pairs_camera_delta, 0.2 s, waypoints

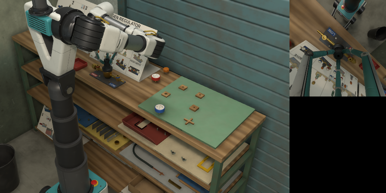R -206 -194 1979, -1 81 59, -86 -31 41, 29, tips 0 -19 198, 18 13 199, -18 13 199. Base. Camera 1971, 1 -81 -59

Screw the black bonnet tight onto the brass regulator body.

position x=+0 y=+0 z=-1 rotation rx=-0.2 ry=+30.1 rz=+21.9 grip=-15 thumb thumb_x=+0 thumb_y=+18 thumb_z=-6 index index_x=-26 index_y=-15 index_z=-10 middle middle_x=+25 middle_y=-15 middle_z=-10 | base forward=+0 left=+0 turn_left=+0.0
